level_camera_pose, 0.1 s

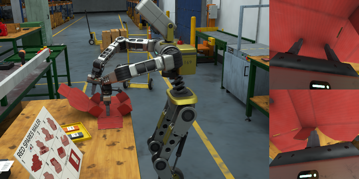R -311 621 1865, -26 97 -2, -96 -26 -9, 0. L -197 700 1709, -1 100 0, 8 0 -100, 75. Base. Camera 1514, -1 31 95, 100 3 0
R422655716474597498404474491000 L451675677499600500508500400075 B500500500

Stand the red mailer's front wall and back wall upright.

R429654717469595497405469491000 L451678677500600500507500400076
